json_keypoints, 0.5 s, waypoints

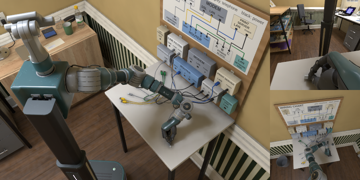R 36 -528 23, -58 -7 -81, -18 98 5, 0, tips 13 45 121, 24 47 122, 6 44 68, -10 40 59, -21 40 54. Base. Camera -626 -485 1248, 64 11 -76, 8 -99 -8
{"arm": {"points": [104.8, -520.1, 120.3, 37.4, -537.9, 22.2, 33.8, -518.3, 23.1], "thumb": [13.3, 45.4, 120.6], "index": [23.9, 46.6, 122.2], "middle": [6.4, 43.9, 67.6], "ring": [-9.6, 40.1, 59.3], "little": [-21.2, 39.7, 53.6]}, "base": [0.0, 0.0, 0.000]}

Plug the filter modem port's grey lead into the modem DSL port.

{"arm": {"points": [157.9, -519.7, 216.3, 90.9, -538.3, 117.9, 87.0, -518.4, 119.0], "thumb": [14.9, 41.7, 124.3], "index": [16.9, 50.5, 125.5], "middle": [6.4, 43.9, 73.9], "ring": [-9.6, 39.8, 66.1], "little": [-21.4, 39.4, 59.6]}, "base": [-0.1, 0.1, 0.000]}
